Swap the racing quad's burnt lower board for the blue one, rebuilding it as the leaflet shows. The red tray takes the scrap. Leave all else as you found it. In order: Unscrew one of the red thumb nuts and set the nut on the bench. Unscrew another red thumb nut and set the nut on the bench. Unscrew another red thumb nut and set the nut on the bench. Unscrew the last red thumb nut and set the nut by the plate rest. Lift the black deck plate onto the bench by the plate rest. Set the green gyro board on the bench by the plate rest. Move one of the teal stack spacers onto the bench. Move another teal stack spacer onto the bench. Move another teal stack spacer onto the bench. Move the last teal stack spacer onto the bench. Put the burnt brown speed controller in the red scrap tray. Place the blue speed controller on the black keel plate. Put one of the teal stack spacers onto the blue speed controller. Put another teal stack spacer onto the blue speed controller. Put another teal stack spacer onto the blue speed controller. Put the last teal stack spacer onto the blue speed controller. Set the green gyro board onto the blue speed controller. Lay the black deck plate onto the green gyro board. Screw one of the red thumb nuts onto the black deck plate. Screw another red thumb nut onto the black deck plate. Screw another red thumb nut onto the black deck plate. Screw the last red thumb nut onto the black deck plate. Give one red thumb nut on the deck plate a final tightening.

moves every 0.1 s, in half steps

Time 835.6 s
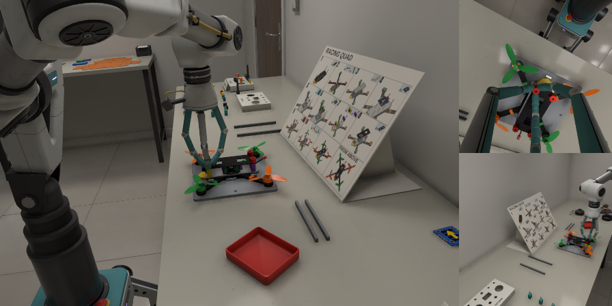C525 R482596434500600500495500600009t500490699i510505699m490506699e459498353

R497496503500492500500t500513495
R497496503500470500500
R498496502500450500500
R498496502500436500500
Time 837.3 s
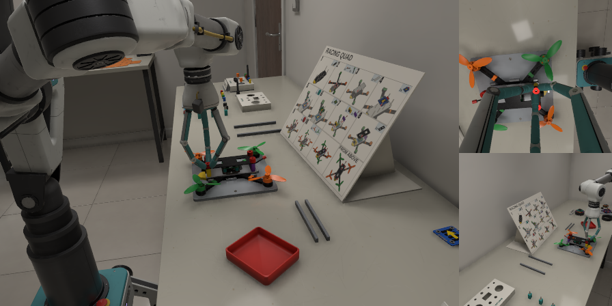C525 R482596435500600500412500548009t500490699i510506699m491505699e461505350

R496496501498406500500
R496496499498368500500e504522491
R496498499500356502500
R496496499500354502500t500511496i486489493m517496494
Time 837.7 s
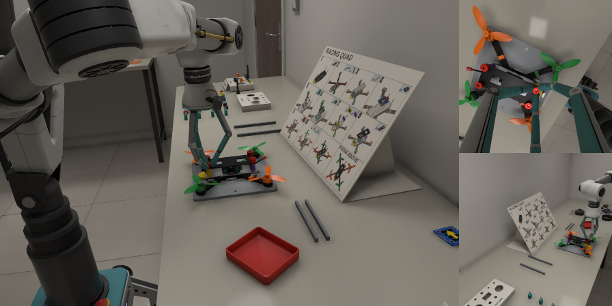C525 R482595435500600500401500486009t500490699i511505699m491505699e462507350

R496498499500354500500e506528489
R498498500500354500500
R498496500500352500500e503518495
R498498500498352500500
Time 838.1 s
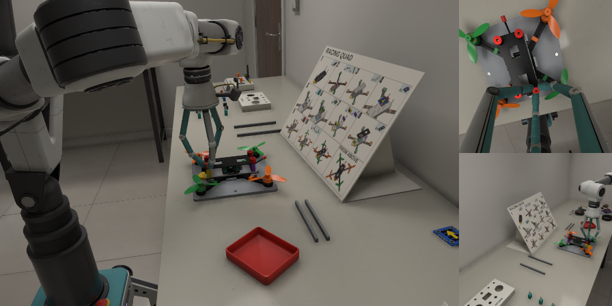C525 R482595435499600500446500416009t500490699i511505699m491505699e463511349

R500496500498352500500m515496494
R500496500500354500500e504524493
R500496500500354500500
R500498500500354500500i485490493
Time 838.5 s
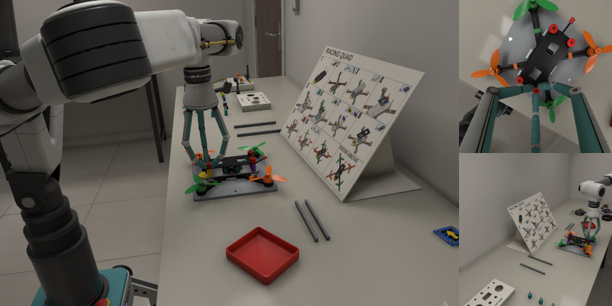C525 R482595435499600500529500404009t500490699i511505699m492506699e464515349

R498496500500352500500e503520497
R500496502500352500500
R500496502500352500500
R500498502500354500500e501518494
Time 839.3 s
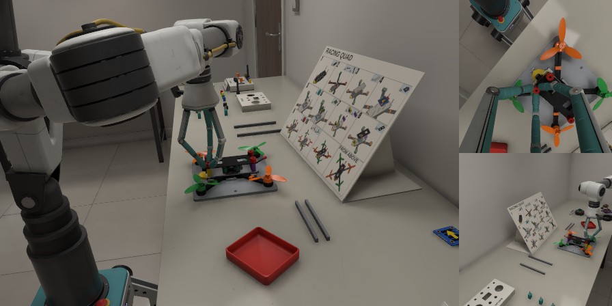C525 R482595434500600500590500544009t500490699i511506699m491506699e465521348

hold
R497496503500482500500
hold
hold
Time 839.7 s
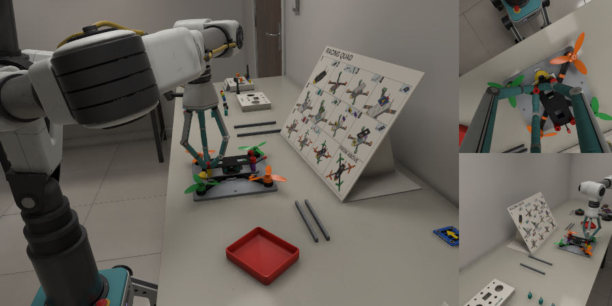C525 R482595434500600500577500563009t500490699i511506699m491506699e465521348

hold
Rt500505499i492495497m508498498
Rt500499500i500500501m501500500
Ri501500500m499500500
Rt500499500i501501500m499501500
Rt500499499i502501499m499501499
R498498502t500498499i503501499m499502499
Rt500497500i502501500m498502500
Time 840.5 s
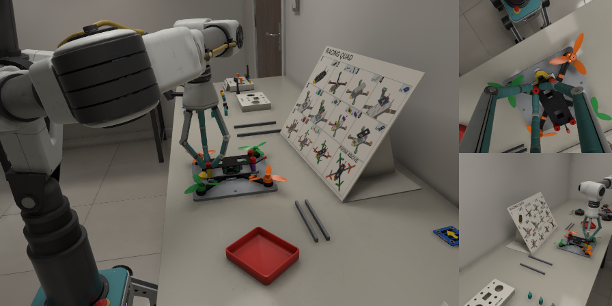C525 R482595435500600500577500563015t500487699i514507699m488507699e465521348

hold
R498498502498526500500t500498500m498501500
R498498502498574500500t500498500i500501500
R498498502500618500500m499500500e495490497
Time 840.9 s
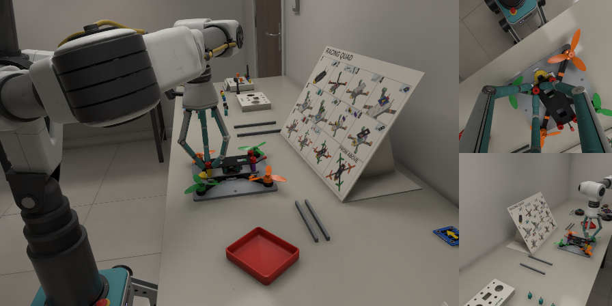C525 R482595435500600499586501551020t500484699i515508700m486509699e465521348

R498498502500642498500
R498498502500648498500e493482496
R498498502500650500500m499500500
R500498502500650500500
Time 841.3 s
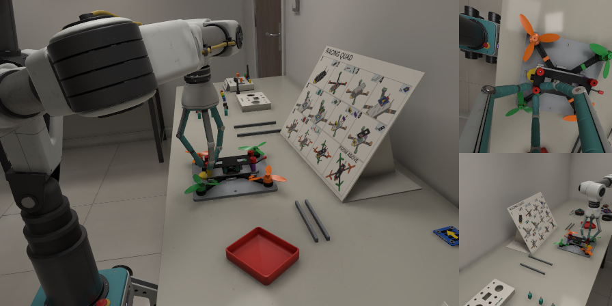C525 R482595435500600500595500470021t500483699i515509700m486509699e465518348

R498498502500652500500e493486494
R498498502500652498500
R498496502500652498500e492480498
R498498502500650498500
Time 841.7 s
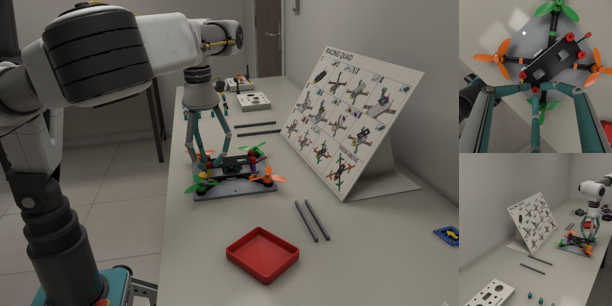C525 R482595435500600500536500407021t500483699i515509700m485509699e464515349

R498498502500650500500e492480498
R498498502500650500500
R498496502500652500500
R498498502500652500500
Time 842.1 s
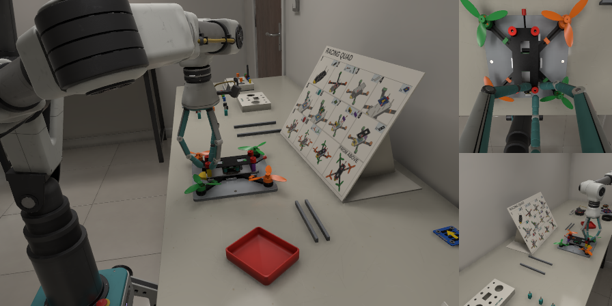C525 R482595435500600500451500413021t500483699i515509700m485509699e463512349

R498500502500652500500e491478502
R498498502500652498500
R498496502498650498500
R498496502500650500500e492478507
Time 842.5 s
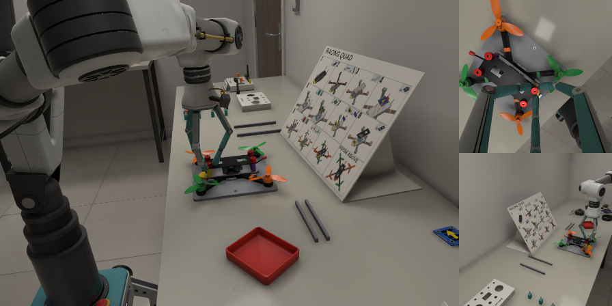C525 R482595435500600500401500484021t500483699i515509700m485509699e462507350

R498498502500650500500
R498498502500652500500
R498498502500652500500e490474506
R498498502500652500500
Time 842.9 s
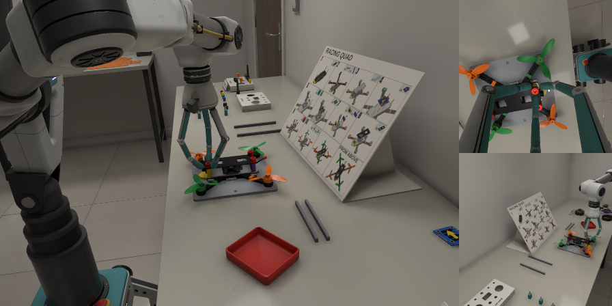C525 R482595435500600500425500567021t500483699i515509700m485509699e461503351

R498498502500652500500
R498498502500624500500
R500498502500576500500
R498498502500534500500
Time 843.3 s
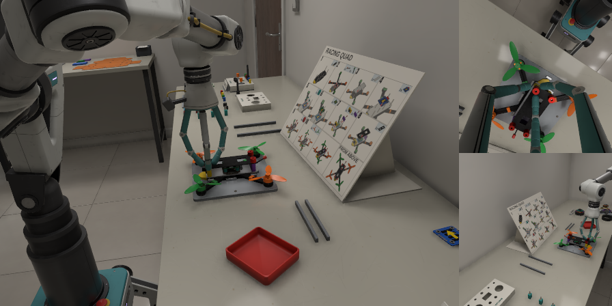C525 R482595435500600500490500600021t500483699i515509700m485509699e459499352

hold
hold
hold
Rt500501500i498498500m502499500
Rt500504500i496497500m504498500
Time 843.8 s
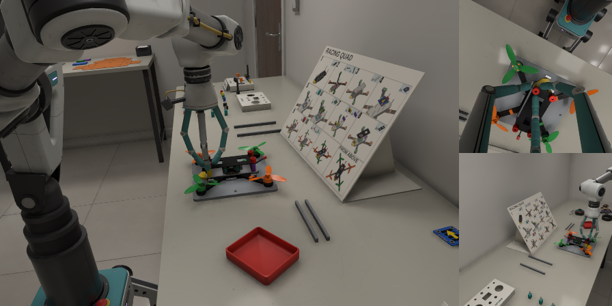C525 R482595435500600500495500600021t500483699i514508700m485509699e459499352

Ri496497500
Rt500504500i495498500m504498500
Rt500504501i495498500m499500500
Ri499500500m499500500
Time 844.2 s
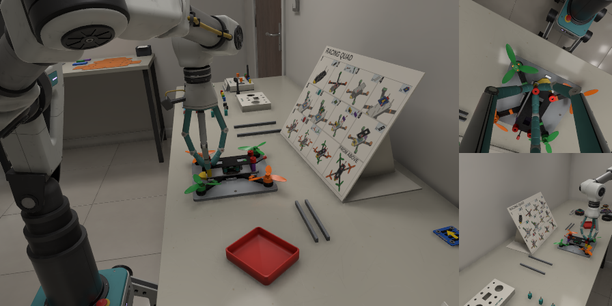C525 R482595435500600500495500600013t500488699i510506700m488507700e459499352

Rt500501500i497498499m503499499
Rt500504497i492495496m509495497
Rt500508496i487492494m513492495
Rt500507497i489494495m510494496
R498498502500492500500t500505499i491495497m508497498
R498496502500450500500e501506496
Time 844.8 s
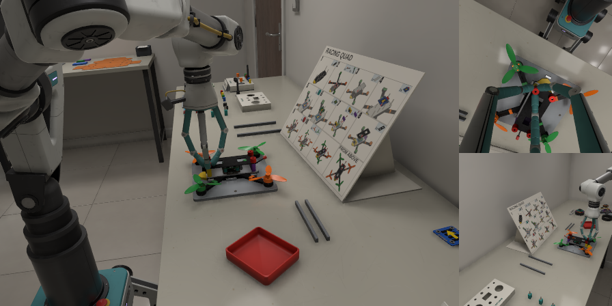C525 R482595435500600500492500600010t500489699i509506699m488506699e459499352

R498496502500402500500i492495497
R498498502500368500500t500505498i492494497
R498498502500354500500
R500498502500350500500t500506498i491494497m510497497e508532490
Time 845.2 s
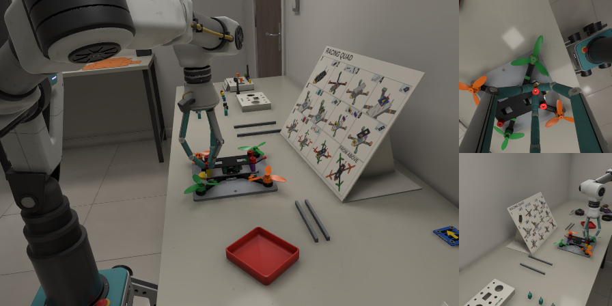C525 R482595434499600500426499568011t500489699i510505700m488506700e460503351

R497498503500348500500t500507498i490493496m511496496
R497498503500348500500t500508497i488492495m512495496
R498496502500348498500e504526491
R498498502500350500500m511496496
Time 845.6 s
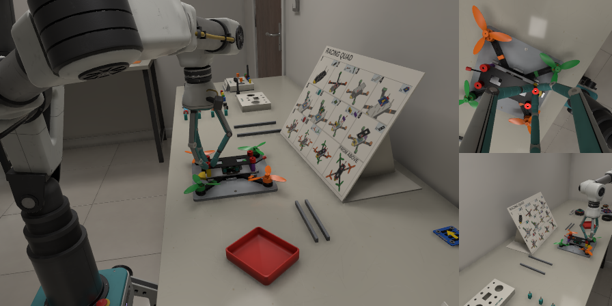C525 R482595435500600500401500485010t500489699i510505700m489505699e462507350

R498498502500350500500
R498498502500350500500e506526491
R498496502500348500500
R496496501500348500500
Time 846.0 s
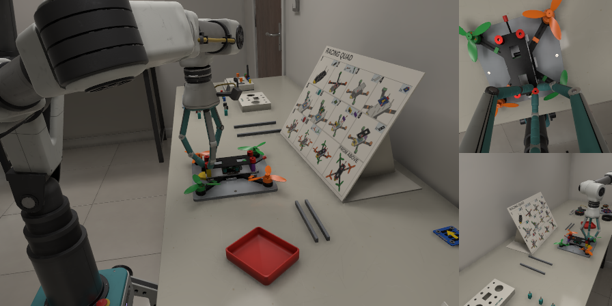C525 R482595435500600500449500414010t500489699i510505700m489505699e463511349

R498498502500348500500e504524493
R498498502500348500500
R498496502500350500500
R498498502500350500500e502520492
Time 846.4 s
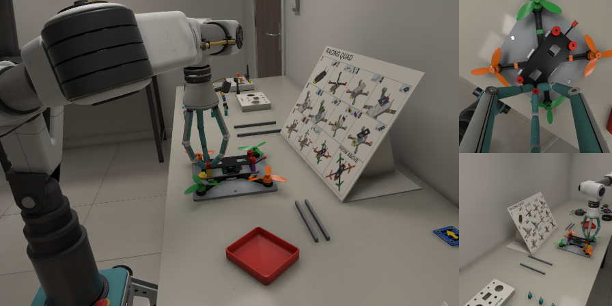C525 R482595435500600500535500406010t500489699i510505700m489506699e464515349

R498498502500350500500
R498496502500348500500
R498498502500348500500e502522492
R498498500500348500500
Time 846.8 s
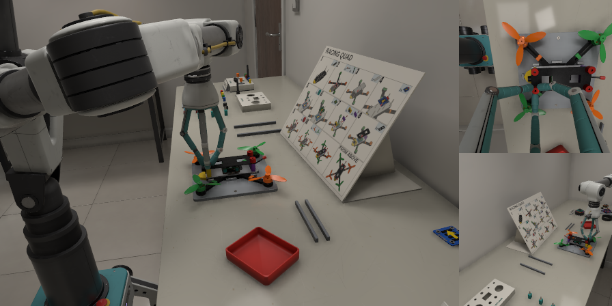C525 R482595435500600500595500468010t500489699i510505700m489506699e465518348

R498498502500348500500
R498496502500350500500e502518498
R500496502498358500500
R500496502498398500500
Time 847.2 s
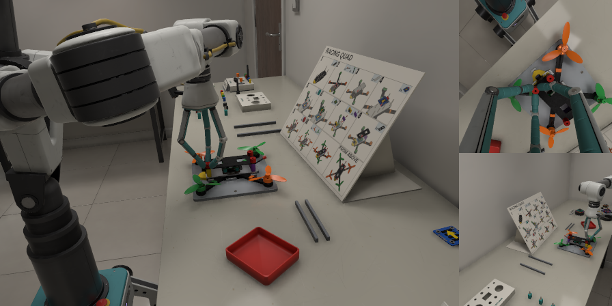C525 R482595435500600500586500551010t500489699i510505700m489506699e465521348

hold
R500498502500482500500t500507498i490494496m508498498
R500498502500496500500i489493495m509497497
Rt501508497i488493495m510497497
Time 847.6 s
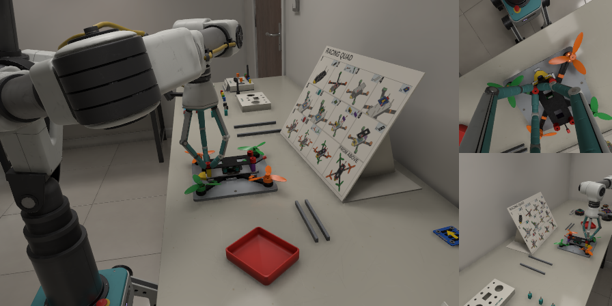C525 R482595435500600500577500563010t500489699i510504700m489506699e465522348

hold
Rt500504499i494496498m505498499
Rt500500501i500501500m499500500
Rt500499500i501501500m499501500
R498498502t500499500i501501500m498501500
Rt500498499i501501500m498502500
Rt500498500i502501500m497502500
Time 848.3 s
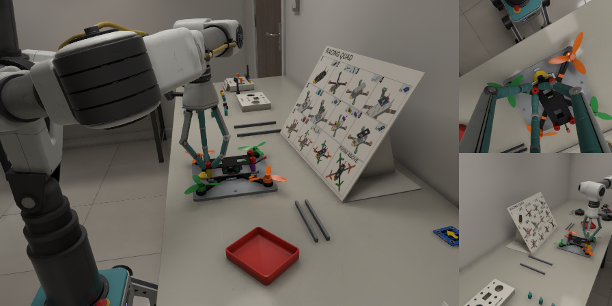C525 R482595435500600500578500563016t500486699i512505700m487507700e465522348

Rt500497500i502501500m498501500
Ri503502500m499501500
Ri502502500
hold
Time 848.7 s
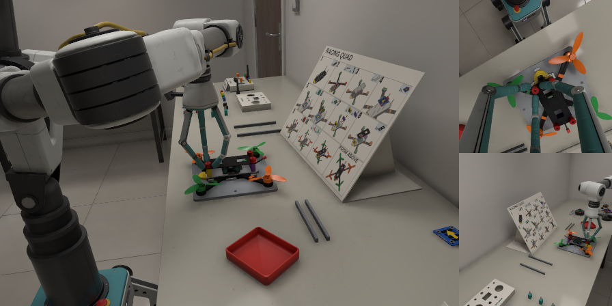C525 R482595435500600500578500563021t500483699i515508700m485508700e465522348

R498498502500526500500
R498498502500574500500e495492495
R498498502500618500500
R498496502500642498500
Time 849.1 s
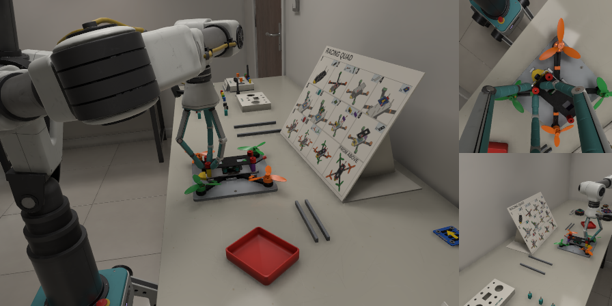C525 R482595435500600500597500523021t500483699i515508700m485508700e465520348

R498496502500648498500e494486499
R498498502500650500500
R498498502500650500500e493480496
R497498503500652500500
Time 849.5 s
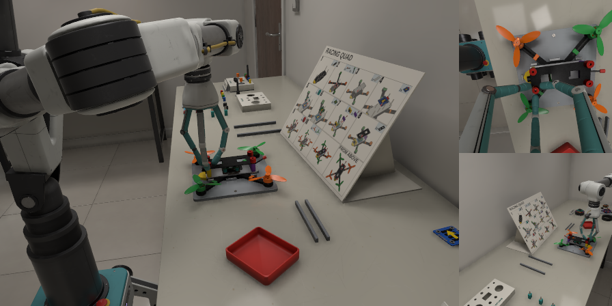C525 R482595435500600500580500440021t500483699i515508700m485508700e465518348

R498498502500652498500
R498496502500652498500e493484496
R498498502500650498500
R498498502500650500500e492480498
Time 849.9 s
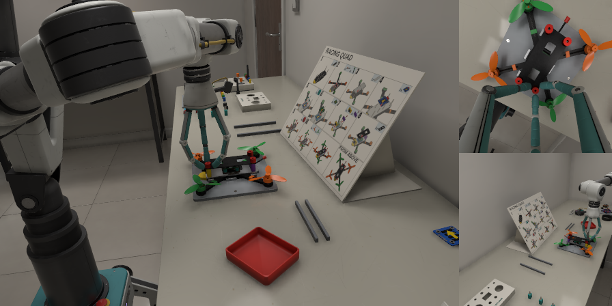C525 R482595435500600500504500400021t500483699i515508700m485508700e464514348

R498498502500650500500
R498496502500652500500
R498498502500652498500
R498500502500652500500e491478502
